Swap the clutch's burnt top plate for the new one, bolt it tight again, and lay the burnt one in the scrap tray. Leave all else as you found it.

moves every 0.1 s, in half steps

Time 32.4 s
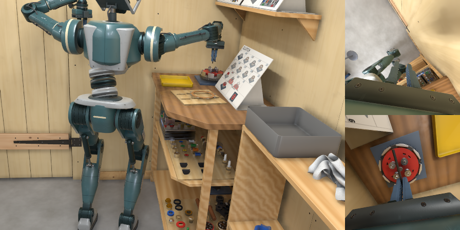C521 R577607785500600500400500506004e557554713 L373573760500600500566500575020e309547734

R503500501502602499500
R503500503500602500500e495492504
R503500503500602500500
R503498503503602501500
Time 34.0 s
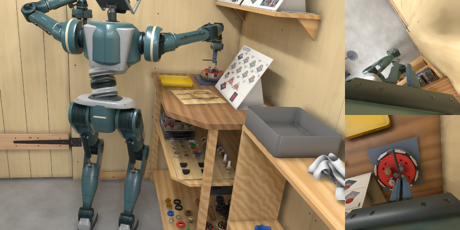C521 R578610786500600500490500600004e557554714 L373573760500600500566500575020e309547734

R500514500
R500510500
R500508500
hold
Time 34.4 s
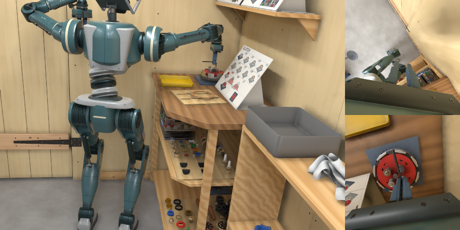C521 R578612786500600500490500600004e557554714 L373573760500600500566500575020e309547734

hold
R499502498500474500500
R500502496500446500500
R503502492500424500500
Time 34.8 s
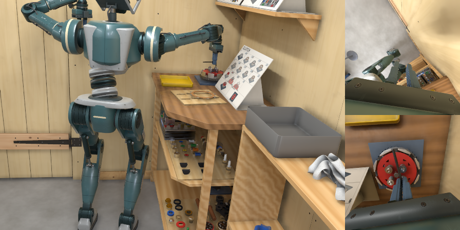C521 R578612785501600500466500594004e557555714 L373573760500600500566500575020e309547734

R504502489498410501500
R507502490498402501500
R507504492498400501500
R508504494500400500500e503500497
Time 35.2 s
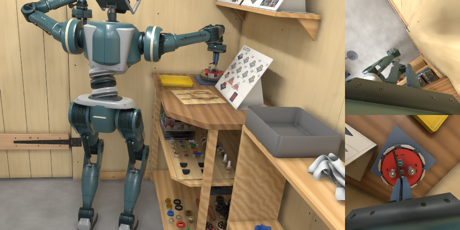C521 R580612783500600500413500550004e558556712 L373573760500600500566500575020e309547734

R509504496500402500500
R511504499500402500500
R512502501497400499500
R511502504499400498500
